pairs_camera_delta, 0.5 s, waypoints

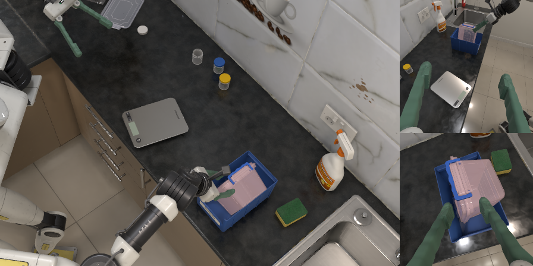R 76 163 1574, 48 9 87, 50 79 -36, 48. L -329 -293 1540, 68 70 22, -61 71 -36, 124. Camera 1646, 6 -50 -86

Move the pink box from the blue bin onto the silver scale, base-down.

R: position x=+5 y=+2 z=+9 rotation rx=+0.0 ry=+0.2 rz=+0.0 | L: position x=+0 y=+0 z=+0
